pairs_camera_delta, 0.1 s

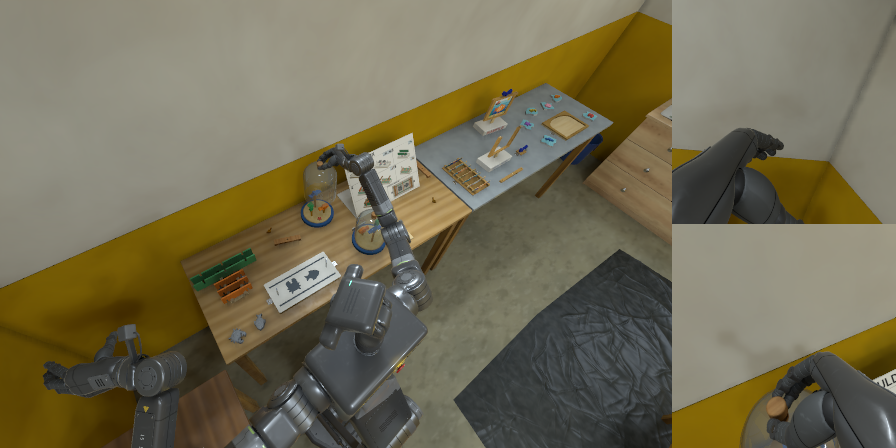R -62 -251 1342, -78 32 53, 5 -82 56, 18, tips 15 25 124, 24 59 126, 6 56 126, -10 43 56, -22 42 51. L -551 277 703, -67 -20 71, 72 -37 58, 96, tips 15 12 123, 21 -106 124, 4 -106 125, -13 -107 122, -28 -104 102. Base. Camera 2139, 3 -56 -83

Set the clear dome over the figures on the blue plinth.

R: position x=-15 y=-4 z=+8 rotation rx=+0.0 ry=-0.5 rz=-0.9 grip=-15 thumb thumb_x=+2 thumb_y=+16 thumb_z=-4 index index_x=-2 index_y=-8 index_z=-3 middle middle_x=+0 middle_y=-6 middle_z=-3 ring ring_x=+0 ring_y=+0 ring_z=+0 little little_x=+1 little_y=+0 little_z=+1 | L: position x=+0 y=+0 z=+0 rotation rx=+0.0 ry=-0.1 rz=+0.1
